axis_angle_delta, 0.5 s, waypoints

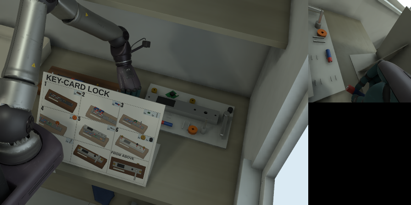R 514 -121 908, 0 0 -100, -59 -81 0, 2, tips 15 35 124, 16 59 126, 6 45 63, -10 43 56, -22 41 51. Base. Camera -358 -563 1938, 63 26 -73, 46 -88 9

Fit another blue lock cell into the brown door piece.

position: -1.5 6.0 0.5; rotation: 0.00 0.01 1.00 41.4; gripper: 0.0; thumb: 0.1 1.2 -0.4; index: 0.1 -1.2 -0.4; middle: 0.0 -0.1 0.0; ring: 0.0 0.0 0.0; little: 0.1 0.0 0.0
base: 0.0 0.0 0.0
